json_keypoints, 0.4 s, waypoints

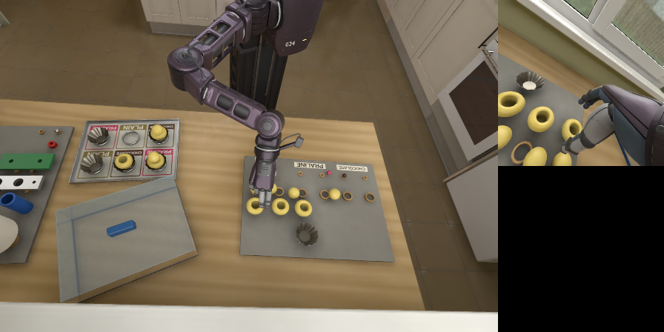R 552 -350 118, 11 7 -99, 77 -64 4, 68, tips 13 -1 105, 20 80 106, 6 79 105, -9 34 55, -18 33 50. Base. Camera 754 -566 770, -40 28 -87, 46 89 7
{"arm": {"points": [538.8, -358.5, 237.2, 518.3, -321.8, 116.5, 585.9, -378.0, 120.0], "thumb": [12.7, -1.0, 104.9], "index": [20.4, 79.8, 105.7], "middle": [5.7, 79.4, 105.4], "ring": [-8.6, 34.1, 55.1], "little": [-18.3, 32.7, 49.8]}, "base": [0.0, 0.0, 0.000]}

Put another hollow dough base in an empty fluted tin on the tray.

{"arm": {"points": [575.2, -320.2, 204.1, 553.4, -285.4, 83.1, 625.7, -335.4, 87.7], "thumb": [12.8, -1.4, 104.8], "index": [20.3, 79.3, 105.5], "middle": [5.6, 79.8, 105.4], "ring": [-8.7, 33.9, 54.4], "little": [-17.8, 32.7, 49.5]}, "base": [0.1, 0.2, 0.000]}
